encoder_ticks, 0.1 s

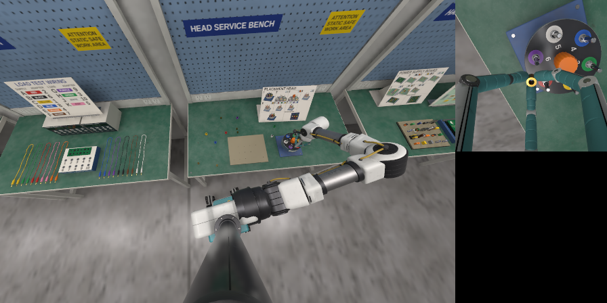R joints 2 112 -42 113 97 -46 74, 322 -623 160, 1 -1 -100, 46 -89 1, 10, tips 0 -11 199, 9 6 199, -10 6 199. Torso joints 481. Base. Camera 28 -26 1180, 35 -9 -93, -26 -96 -1
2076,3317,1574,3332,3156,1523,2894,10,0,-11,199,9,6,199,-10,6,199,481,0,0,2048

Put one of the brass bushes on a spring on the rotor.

2074,3281,1595,3243,3190,1485,2883,0,0,-4,197,0,1,195,-1,1,195,481,0,0,2048
